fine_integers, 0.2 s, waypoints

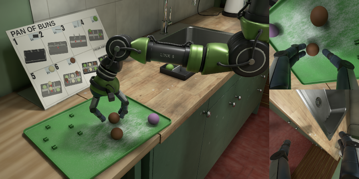R 508 -299 128, 63 -11 -77, 76 -13 64, 126, tips 0 -75 146, 12 74 147, -12 74 147. L 307 551 34, -3 -14 -99, 18 97 -15, 44, tips 0 31 145, 12 -30 146, -12 -30 147. Base. Camera -366 783 540, 78 -37 -50, -43 -90 -1
50767,-29876,12828,19483,16363,5919,12610,0,-7486,14558,1151,7367,14672,-1152,7367,14672,30690,55118,3427,-2798,-31065,2278,4372,0,3102,14540,1151,-2960,14625,-1151,-3000,14671,0,0,0

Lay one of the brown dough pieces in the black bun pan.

50776,-29849,12830,19483,16365,5916,12610,0,-7483,14560,1152,7360,14675,-1151,7360,14675,30724,55150,3443,-2799,-31068,2269,3440,0,2602,14540,1151,-2559,14625,-1151,-2500,14671,6,12,1
